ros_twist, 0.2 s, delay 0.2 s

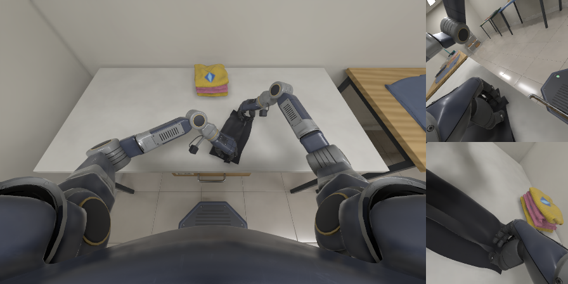R 581 -172 817, -4 -6 -100, 47 88 -7, 19, tips 16 29 124, 21 63 125, 4 63 125, -12 61 122, -28 65 110. L 363 -61 818, -4 -10 -99, 36 93 -11, 16, tips 14 -29 124, 21 -60 126, 4 -60 125, -13 -58 122, -28 -62 109. Base. Head 0 60. Camera 100 0 1415, 50 0 -87, 0 -100 0

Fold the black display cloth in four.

right_twist: {linear: {x: 0.005, y: 0.011, z: 0.001}, angular: {x: -0.05, y: 0.05, z: 0.00}}
right_gripper: {position: 0.006}
right_thumb: {thumb_x: 0.002, thumb_y: 0.015, thumb_z: 0.001}
right_index: {index_x: 0.000, index_y: -0.012, index_z: 0.000}
right_middle: {middle_x: 0.000, middle_y: -0.011, middle_z: 0.001}
right_ring: {ring_x: 0.000, ring_y: -0.016, ring_z: 0.000}
right_little: {little_x: -0.001, little_y: -0.020, little_z: 0.000}
left_twist: {linear: {x: 0.002, y: 0.013, z: 0.004}, angular: {x: -0.05, y: 0.04, z: 0.00}}
left_gripper: {position: 0.003}
left_thumb: {thumb_x: 0.000, thumb_y: -0.012, thumb_z: 0.005}
left_index: {index_x: 0.000, index_y: 0.020, index_z: 0.001}
left_middle: {middle_x: 0.000, middle_y: 0.015, middle_z: 0.001}
left_ring: {ring_x: 0.000, ring_y: 0.019, ring_z: -0.005}
left_little: {little_x: 0.000, little_y: 0.013, little_z: 0.000}
cmd_vel: {linear: {x: 0.000, y: 0.000}, angular: {z: 0.00}}
head: {pan: 0.00, tilt: 0.00}
